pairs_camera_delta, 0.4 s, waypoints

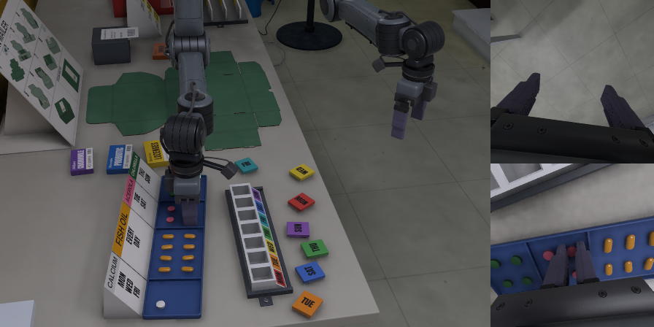R -116 112 1296, 0 81 59, 3 59 -81, 15. L 379 -94 1429, 0 81 59, 61 -47 64, 94. Base. Camera 1669, 0 -81 -59

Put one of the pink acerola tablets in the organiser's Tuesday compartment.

R: position x=+11 y=-14 z=-32 rotation rx=+0.0 ry=+0.0 rz=-0.1 grip=-2 | base forward=+0 left=+0 turn_left=+0.0
